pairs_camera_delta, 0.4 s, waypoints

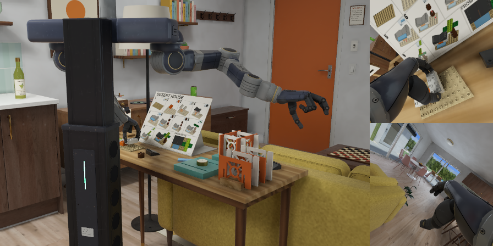R 432 -17 1297, 55 84 1, 79 -51 -33, 78, tips 15 0 124, 24 93 125, 6 93 125, -10 40 66, -22 39 59. L -277 84 1988, 2 98 17, -68 14 -72, 58, tips 15 -11 125, 24 -83 126, 6 -84 125, -10 -42 56, -22 -41 51. Base. Camera 523, 0 -98 -20

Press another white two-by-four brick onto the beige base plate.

R: position x=+0 y=+0 z=+0 thumb thumb_x=+0 thumb_y=+0 thumb_z=+0 index index_x=+0 index_y=+0 index_z=+0 middle middle_x=+0 middle_y=+0 middle_z=+0 ring ring_x=+0 ring_y=+1 ring_z=+0 little little_x=+0 little_y=+0 little_z=+0 | L: position x=-2 y=+5 z=+2 rotation rx=+0.2 ry=+0.1 rz=+0.1 grip=-15 thumb thumb_x=+3 thumb_y=-33 thumb_z=-7 index index_x=-1 index_y=+19 index_z=-2 middle middle_x=-1 middle_y=+17 middle_z=-4 ring ring_x=+0 ring_y=+0 ring_z=+0 little little_x=+1 little_y=+1 little_z=+0 | base forward=+0 left=+0 turn_left=+0.0
